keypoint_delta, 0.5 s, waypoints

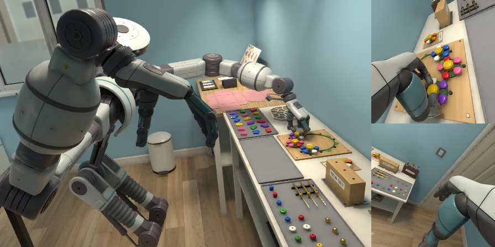R -55 245 543, 0 100 0, 99 0 -15, 119, tips 21 -14 152, 30 130 154, 6 130 155. L 470 668 1338, 1 100 1, -49 0 87, 12, tips 25 -34 133, 26 -80 135, 9 -54 85. Camera 1546, -5 37 93, 99 13 0

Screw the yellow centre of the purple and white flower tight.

R501501499499501501499501501t500500500i500500500m500500500 L503503496518500493476500511t499494497i500503498m500499497
